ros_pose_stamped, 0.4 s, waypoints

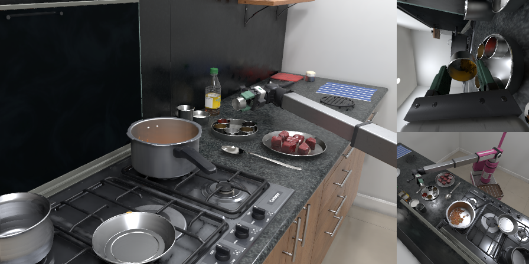R 548 -1091 114, 90 44 -8, 8 -34 -94, 55. Camera 1086 438 622, -20 -90 -38, -98 21 3
pose: {position: {x: 0.5479, y: -1.0913, z: 0.1141}, orientation: {x: -0.681, y: 0.276, z: -0.453, w: 0.505}}
gripper: {position: 0.0546}

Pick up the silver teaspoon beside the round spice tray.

pose: {position: {x: 0.5485, y: -1.0916, z: 0.1142}, orientation: {x: -0.688, y: 0.259, z: -0.465, w: 0.493}}
gripper: {position: 0.0498}
